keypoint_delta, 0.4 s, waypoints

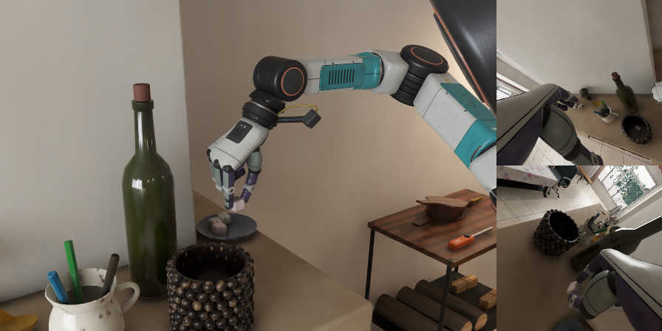R -20 323 782, -3 99 15, -74 8 -66, 3, tips 15 30 122, 15 65 123, 7 32 71, -8 28 65, -17 31 57. L -20 -20 530, 0 100 0, 98 0 -19, 93, tips 15 10 122, 21 -103 119, 4 -105 123, -13 -106 119, -28 -102 98. Camera 450, 0 32 95, 100 0 0

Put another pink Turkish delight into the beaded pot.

R490487405494502488501500494t501510497i501489498m500500500r500500497l500500501 L500500499500500501500500501
